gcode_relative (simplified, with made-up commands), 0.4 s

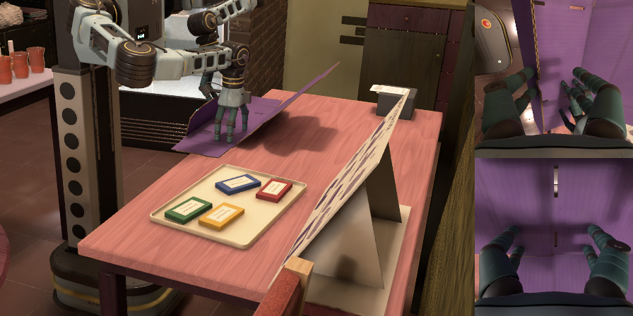R 440 -104 795, 0 0 -100, 0 100 0, 101, tips 18 -59 131, 19 58 131, -19 58 131, -19 -59 130. L 369 8 859, 33 0 -94, 94 0 33, 55, tips 19 35 131, 19 -36 131, -19 -37 131, -19 35 131. Base. Camera 1004 -1540 1366, -33 86 -39, 93 37 3

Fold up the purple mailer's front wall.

T1 G91 G1 X0.0 Y0.0 Z0.0 A0.0 B0.0 C0.0 S99.9
T1 M100 (ring) 0.0 1.3 0.8
T2 G91 G1 X13.9 Y0.3 Z-8.4 A0.0 B0.0 C0.0 S50.7
T2 M100 (index) 0.0 1.8 -0.2
